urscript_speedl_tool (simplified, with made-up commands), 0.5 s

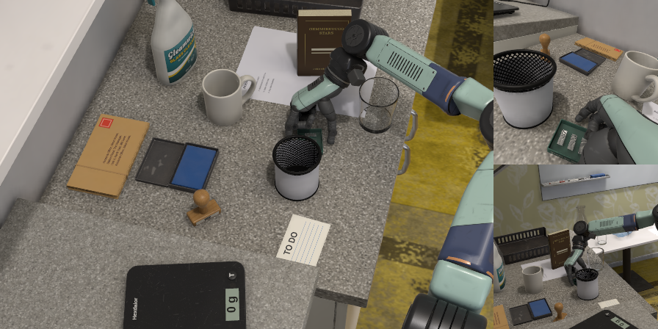R 70 1369 1071, 0 90 -44, -100 0 -1, 46, tips 15 5 125, 15 89 125, 6 44 74, -10 40 66, -22 39 59. Camera 2203, -4 80 59, 100 5 0

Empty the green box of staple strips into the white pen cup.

speedl(in_tool([-0.001, 0.000, -0.001, 0.00, 0.00, 0.00]), a=5)
rq_move(133)
set_thumb([0.000, 0.000, 0.000])
set_index([0.000, 0.000, 0.000])
set_middle([0.000, 0.000, 0.000])
set_ring([0.000, 0.000, 0.000])
set_little([0.000, 0.000, 0.000])
